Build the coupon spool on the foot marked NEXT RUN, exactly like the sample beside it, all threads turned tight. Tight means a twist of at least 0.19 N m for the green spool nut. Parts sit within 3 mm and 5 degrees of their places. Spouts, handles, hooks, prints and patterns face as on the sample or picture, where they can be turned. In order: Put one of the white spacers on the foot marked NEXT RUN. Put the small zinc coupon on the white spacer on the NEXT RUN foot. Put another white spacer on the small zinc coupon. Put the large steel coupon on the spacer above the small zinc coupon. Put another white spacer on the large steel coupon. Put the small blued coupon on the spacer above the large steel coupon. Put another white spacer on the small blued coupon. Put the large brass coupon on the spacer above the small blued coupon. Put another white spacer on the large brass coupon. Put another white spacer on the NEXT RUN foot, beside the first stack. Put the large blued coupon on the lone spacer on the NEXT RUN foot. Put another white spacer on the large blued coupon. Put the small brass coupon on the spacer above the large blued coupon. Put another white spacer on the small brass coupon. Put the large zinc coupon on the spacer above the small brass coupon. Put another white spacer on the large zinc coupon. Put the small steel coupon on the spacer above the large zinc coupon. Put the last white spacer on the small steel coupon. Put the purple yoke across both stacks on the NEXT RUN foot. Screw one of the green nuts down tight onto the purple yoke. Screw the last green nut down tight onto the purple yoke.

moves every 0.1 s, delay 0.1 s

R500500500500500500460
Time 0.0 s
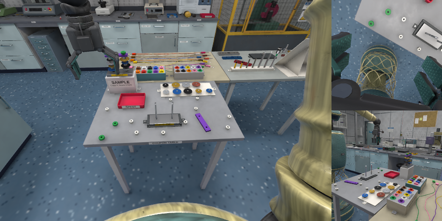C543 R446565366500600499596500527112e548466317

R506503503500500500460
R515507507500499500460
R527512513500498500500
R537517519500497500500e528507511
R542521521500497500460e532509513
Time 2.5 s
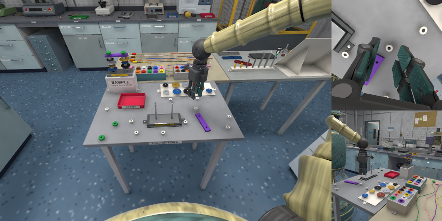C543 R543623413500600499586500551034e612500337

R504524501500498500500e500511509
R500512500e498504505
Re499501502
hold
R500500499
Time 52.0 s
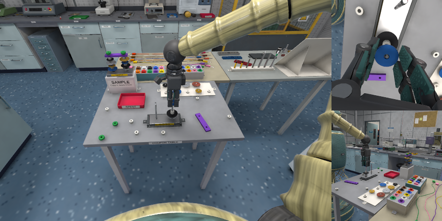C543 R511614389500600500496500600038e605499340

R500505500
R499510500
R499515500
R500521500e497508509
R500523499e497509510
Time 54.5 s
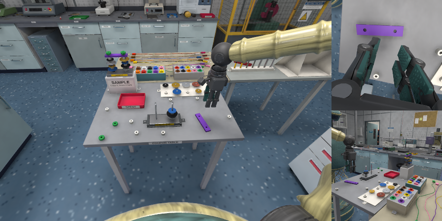C543 R559618391499600500496500600035e643515320

R549517503e530528479
R547521503e527529481
R539527502e521527487
R529529501e514522493
R517525501e506513499
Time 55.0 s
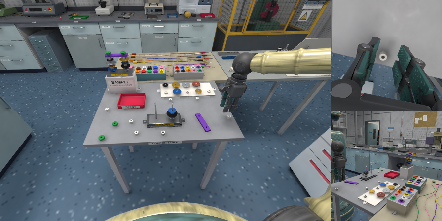C543 R582629392499600500496500600035e659530309

R507518500e501507502
R501508500e499502503
Re499500501
hold
hold
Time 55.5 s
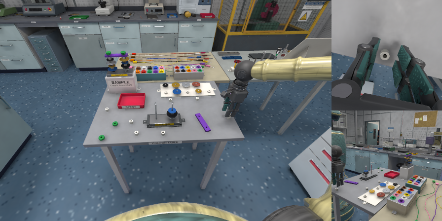C543 R585635393499600500496500600035e661534309

hold
hold
R499508500
R499516500
R499517500e498503506
R499513500e499504505
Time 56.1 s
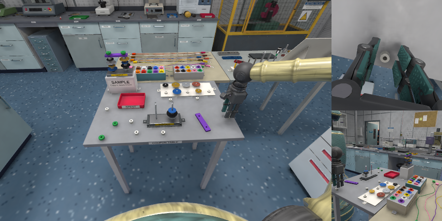C543 R585639393500600500496500600035e660534311

R499507499e500504503
R499503500e500502501
R500501500e500501500
hold
hold
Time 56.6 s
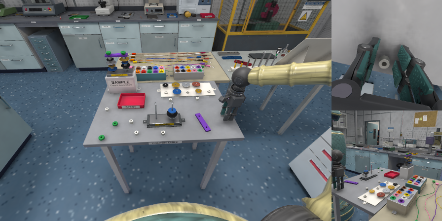C543 R585643393500600500496500600035e660536312

R499500499500500499476
hold
R499499500
hold
R500498500
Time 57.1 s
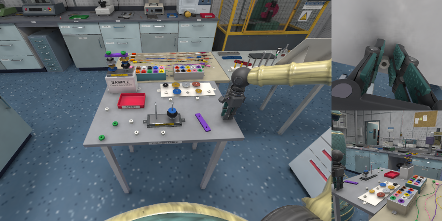C543 R585643393500600500496500600018e659535312

R500488499
R499475499e504497491
R495460499e504493489
R489452499500500500500
R479453498
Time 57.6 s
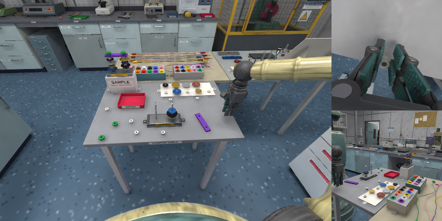C543 R585633393500600500496500600018e660534309

R468458497
R458467498e476469514
R452477497e472472520
R448485497e467472523
R447489497e465473523
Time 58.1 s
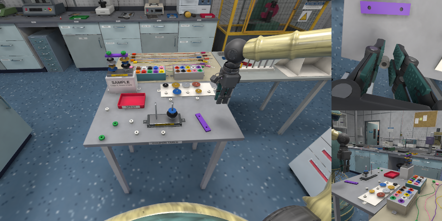C543 R567614392501600500496500600018e650518314

R446490496e463476523
R446490496e462478522
R447491497e462480521
R446491497e460481521
R446492497
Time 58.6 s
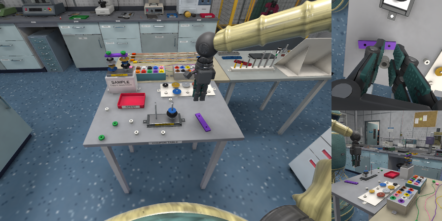C543 R539608390501600500496500600018e629504326

R446493497
R449497497e460489519
R456503497
R470508499
R484511499
